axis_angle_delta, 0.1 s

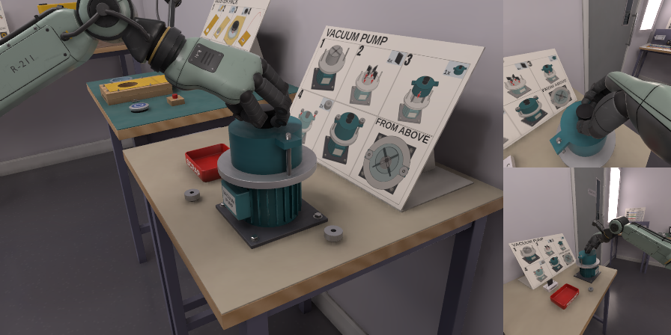R 664 -152 196, 56 20 -81, 43 -90 8, 36, tips 19 29 149, 31 84 150, 8 83 150, -13 49 80. Base. Camera 344 -696 405, 43 79 -44, 86 -50 -6

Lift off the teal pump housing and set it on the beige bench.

position: 0.0 0.0 0.0; gripper: 3.3; thumb: 0.0 -0.1 0.0; index: 0.0 0.1 0.0; middle: 0.0 -0.6 0.0; ring: 0.0 0.0 0.0
base: 0.0 0.0 0.0
